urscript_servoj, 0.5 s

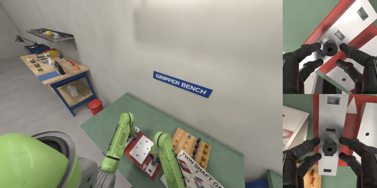R joints -35 -15 31 96 120 148 78, 355 -3 140, 0 0 -100, 22 98 0, 35, tips 19 -26 146, 18 26 147, -18 26 146, -18 -26 146. L joints 5 -35 70 67 135 127 -116, 413 229 140, 0 0 -100, 41 -91 0, 35, tips 18 26 146, 18 -25 147, -18 -21 145, -18 21 145. Torso joints 834. Base. Camera 112 29 891, 72 25 -64, 33 -94 0
servoj([-0.6171, -0.2547, 0.5465, 1.6756, 2.0902, 2.5867, 1.3563]) # right
rq_move(184) # right
set_thumb([0.019, -0.026, 0.146]) # right
set_index([0.018, 0.026, 0.147]) # right
set_middle([-0.018, 0.026, 0.146]) # right
set_ring([-0.018, -0.026, 0.146]) # right
servoj([0.0933, -0.6191, 1.2185, 1.1771, 2.3549, 2.2185, -2.0266]) # left
rq_move(184) # left
set_thumb([0.018, 0.026, 0.146]) # left
set_index([0.018, -0.025, 0.147]) # left
set_middle([-0.018, -0.021, 0.145]) # left
set_ring([-0.018, 0.021, 0.145]) # left
set_torso([0.834])
set_base([0.000, 0.000, 0.0000])

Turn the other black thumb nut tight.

servoj([-0.6440, -0.3224, 0.7296, 1.5018, 2.1870, 2.4599, 0.3412]) # right
rq_move(186) # right
set_thumb([0.018, -0.026, 0.146]) # right
set_index([0.018, 0.025, 0.147]) # right
set_ring([-0.018, -0.025, 0.146]) # right
servoj([0.0578, -0.4493, 0.9838, 1.3056, 2.2824, 2.3269, -0.9233]) # left
rq_move(186) # left
set_thumb([0.018, 0.025, 0.147]) # left
set_index([0.018, -0.026, 0.147]) # left
set_middle([-0.018, -0.025, 0.146]) # left
set_ring([-0.018, 0.025, 0.146]) # left
set_torso([0.838])
set_base([0.000, 0.000, -0.0003])
